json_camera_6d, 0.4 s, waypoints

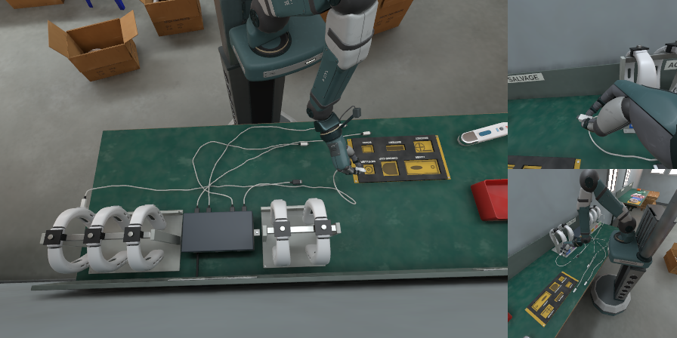R 333 -2 836, 74 38 55, -23 92 -32, 1, tips 16 35 124, 16 57 126, 6 45 63. Base. Camera 989, -3 -33 -94
{"arm": {"position": [0.333, -0.002, 0.836], "rotation": [0.626, -0.111, -0.772, -0.231, 0.919, -0.319], "gripper": 0.001, "thumb": [0.016, 0.035, 0.124], "index": [0.016, 0.057, 0.126], "middle": [0.006, 0.045, 0.063]}, "base": [0.000, 0.000, 0.000]}

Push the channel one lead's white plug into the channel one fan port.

{"arm": {"position": [0.249, 0.025, 0.830], "rotation": [0.592, 0.002, -0.806, -0.404, 0.866, -0.294], "gripper": 0.000, "thumb": [0.018, 0.055, 0.116], "index": [0.020, 0.036, 0.117], "middle": [0.006, 0.045, 0.063]}, "base": [0.000, 0.000, 0.000]}
